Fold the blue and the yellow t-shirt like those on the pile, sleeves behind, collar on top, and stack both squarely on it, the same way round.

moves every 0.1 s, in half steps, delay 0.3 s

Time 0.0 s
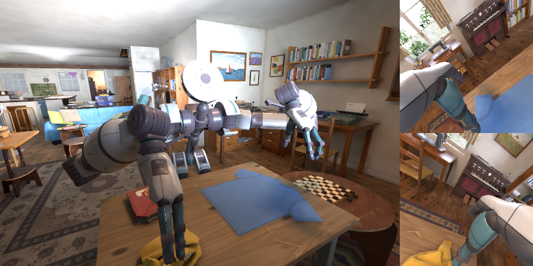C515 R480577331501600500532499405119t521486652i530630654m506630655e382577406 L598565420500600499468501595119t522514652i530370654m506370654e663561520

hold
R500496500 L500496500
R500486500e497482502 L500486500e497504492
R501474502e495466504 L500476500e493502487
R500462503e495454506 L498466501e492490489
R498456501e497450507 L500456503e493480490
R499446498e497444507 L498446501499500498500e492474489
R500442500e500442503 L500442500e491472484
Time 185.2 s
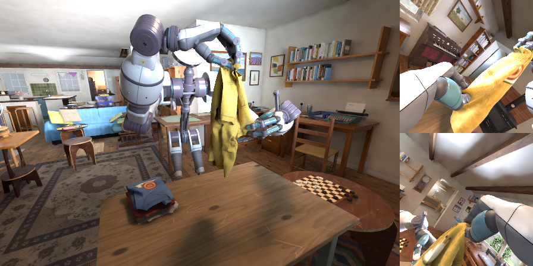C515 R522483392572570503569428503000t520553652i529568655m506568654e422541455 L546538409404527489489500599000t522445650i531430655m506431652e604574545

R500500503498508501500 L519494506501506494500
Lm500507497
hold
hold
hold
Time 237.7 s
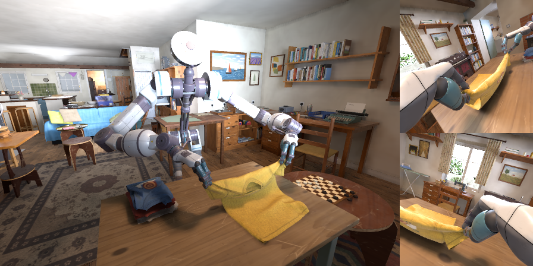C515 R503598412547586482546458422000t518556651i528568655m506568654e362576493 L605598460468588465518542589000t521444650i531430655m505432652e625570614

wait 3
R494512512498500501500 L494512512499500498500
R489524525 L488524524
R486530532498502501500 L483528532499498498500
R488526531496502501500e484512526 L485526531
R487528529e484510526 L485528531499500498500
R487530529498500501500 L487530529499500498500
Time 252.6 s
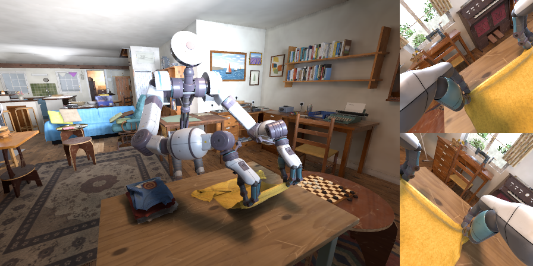C515 R542610399500600500562500421000t522555650i532570654m505566652e424574471 L598610431500600500461500592000t522448651i529429654m505434652e601589565

hold
hold
R500500500
hold
hold
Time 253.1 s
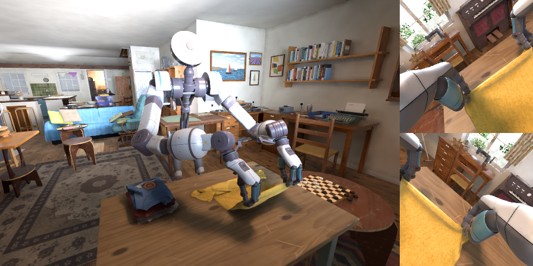C515 R543610399500600501563501422000t522555650i532570654m505566652e424573470 L598610431500600500462500592000t523448651i529429654m505434652e602589565

hold
R494480512 L494480512
R488462524500498500500 L488460524500502500500
R482450530 L482450530500504500500
R480452530500498500500 L481454531
R484454529500496500500 L481454529503502500500
R484456526 L484454526501504502500
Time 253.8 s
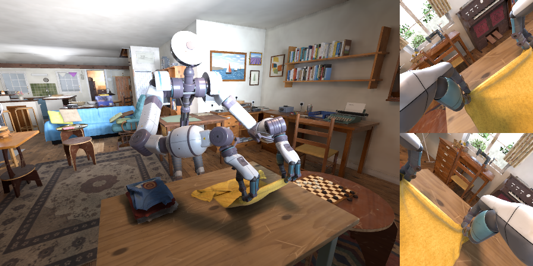C515 R540603403500600500563500423000t522555650i532570654m505566652e421573470 L596603435500600500463501593000t523448651i529429654m505434652e603588567

R481458529503496500500 L484456529
R481458531503496498500 L483460532500504503500
R482458533503496498500e472490496 L480458534500504503500e517490513
R481460531503496498500 L482458533500504503500
R481460531503496498500 L482458533500504503500
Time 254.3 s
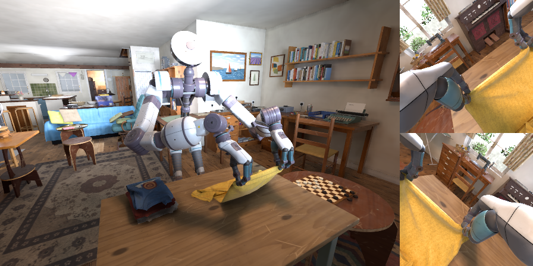C515 R536591411501600501566500425000t522555650i532570654m505566652e414571469 L591592443499600499466501594000t523448651i529429654m505434652e606586570

R481460531503498498500 L481460531499504506500
R482458533503498498500 L481460531
R482458533502496496500 L482462533500502503500
R477460534503496498500 L481460536500504503500
R476464535503496498500 L480462537500506503500
